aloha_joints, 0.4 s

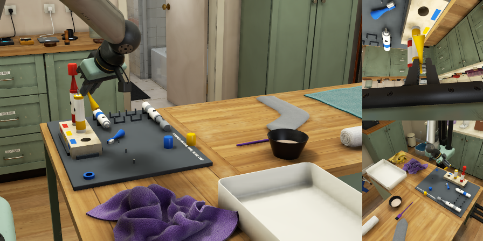R joints -39 20 -7 110 58 59 64, 364 402 187, -29 65 -71, -91 -41 0, 12. Torso joints 507. Base. Camera 142 -773 524, 36 87 -34, 92 -38 0
[-0.683, 0.343, -0.117, 1.913, 1.011, 1.033, 1.111, 0.11, 0.507, 0.000, 0.000, 0.000]

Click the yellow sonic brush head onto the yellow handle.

[-0.625, 0.298, -0.053, 2.009, 1.362, 1.023, 0.975, 0.00, 0.507, 0.000, 0.000, 0.000]
